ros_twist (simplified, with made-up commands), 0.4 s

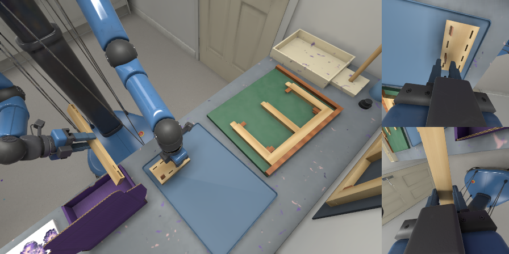R 407 -81 149, -1 70 -71, 1 -71 -70, 36. L 652 121 84, -1 0 -100, -100 -3 1, 22. Base. Camera 903 15 776, -40 30 -86, 65 76 -4

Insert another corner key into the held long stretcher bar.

right_twist: {linear: {x: 0.000, y: 0.000, z: 0.000}, angular: {x: 0.00, y: 0.00, z: 0.00}}
right_gripper: {position: 0.026}
left_twist: {linear: {x: 0.001, y: -0.014, z: -0.039}, angular: {x: 0.23, y: 0.00, z: 0.00}}
left_gripper: {position: 0.022}
cmd_vel: {linear: {x: 0.000, y: 0.000}, angular: {z: 0.000}}
